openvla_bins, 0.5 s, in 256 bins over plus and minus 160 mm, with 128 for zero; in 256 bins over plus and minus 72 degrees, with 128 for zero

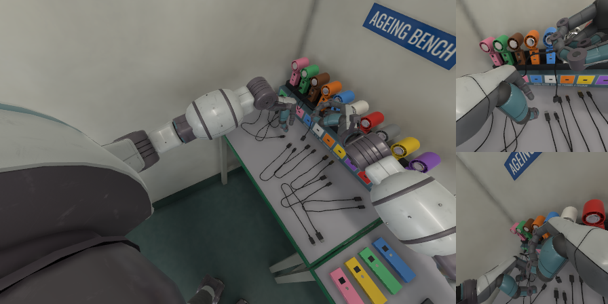R 321 -150 729, -61 -31 73, 73 -56 38, 0, tips 25 46 133, 32 61 135, 9 56 79. L 257 -115 842, 29 69 67, -58 68 -44, 11, tips 21 -36 153, 23 -81 155, 9 -54 93. Base. Camera 743, 0 -57 -82

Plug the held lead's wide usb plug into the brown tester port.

128 128 128 128 128 128 0 128 128 128 128 128 128 128 128 128 134 130 129 128 128 128 25 128 128 128 128 128 128 128 128 128 128 128 128
